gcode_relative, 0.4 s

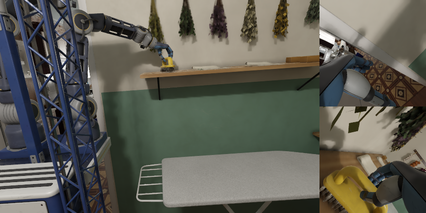R 526 -564 1497, 10 -32 -94, 30 -89 34, 18, tips 12 22 104, 18 52 105, 4 52 104, -11 53 101. L 523 -27 1675, 0 0 -100, -100 0 0, 81, tips 13 10 103, 18 -89 104, 3 -89 105, -11 -90 102. Camera -562 -507 1470, 97 1 -24, -1 -100 -7

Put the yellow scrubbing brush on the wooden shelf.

T1 G91 G1 X-1.2 Y-0.6 Z-0.6 A0.0 B0.0 C0.0 S2.7
T2 G91 G1 X0.0 Y-0.1 Z0.0
